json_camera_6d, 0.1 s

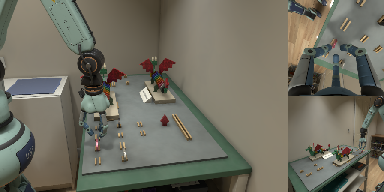R -164 124 809, 0 92 40, 98 -8 20, 26, tips 0 -22 147, 18 10 147, -18 10 147. Base. Camera 514, 1 -92 -39
{"arm": {"position": [-0.164, 0.124, 0.809], "rotation": [-0.221, -0.389, 0.894, 0.975, -0.085, 0.205], "gripper": 0.026, "thumb": [0.000, -0.022, 0.147], "index": [0.018, 0.010, 0.147], "middle": [-0.018, 0.010, 0.147]}, "base": [0.000, 0.000, 0.000]}

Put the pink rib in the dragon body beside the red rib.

{"arm": {"position": [-0.164, 0.130, 0.806], "rotation": [-0.194, -0.388, 0.901, 0.981, -0.074, 0.179], "gripper": 0.027, "thumb": [0.000, -0.021, 0.147], "index": [0.018, 0.010, 0.147], "middle": [-0.018, 0.010, 0.147]}, "base": [0.000, 0.000, 0.000]}
